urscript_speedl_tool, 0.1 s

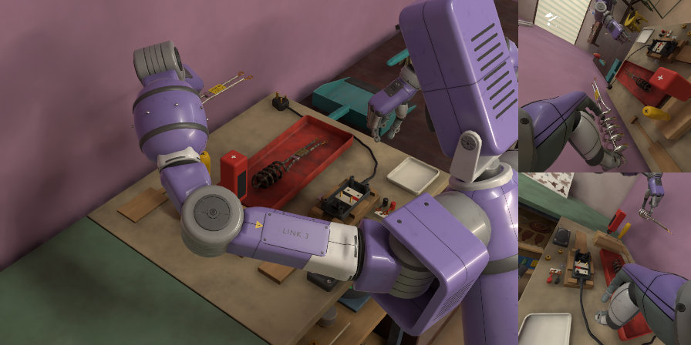R 315 963 1294, 0 100 -1, -94 0 -35, 9, tips 15 30 124, 15 63 125, 6 44 75, -10 41 66. L -152 785 1126, -38 88 28, -63 -2 -78, 47, tips 16 -5 124, 16 -88 125, 6 -45 63, -10 -43 56. Base. Camera 1926, 1 64 77, 100 -2 0

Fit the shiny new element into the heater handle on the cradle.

speedl(in_tool([0.000, 0.000, 0.000, 0.00, 0.00, 0.00]), a=5) # right
rq_move(230) # right
set_thumb([0.000, 0.000, 0.000]) # right
set_index([0.000, 0.000, 0.000]) # right
set_middle([0.000, 0.000, 0.000]) # right
set_ring([0.000, 0.000, 0.000]) # right
speedl(in_tool([0.168, -0.086, -0.096, 0.06, 0.00, 0.09]), a=5) # left
rq_move(172) # left
set_thumb([0.000, 0.000, 0.000]) # left
set_index([0.000, 0.000, 0.000]) # left
set_middle([0.000, 0.000, 0.000]) # left
set_ring([0.000, 0.000, 0.000]) # left
set_base([0.000, 0.000, 0.00])
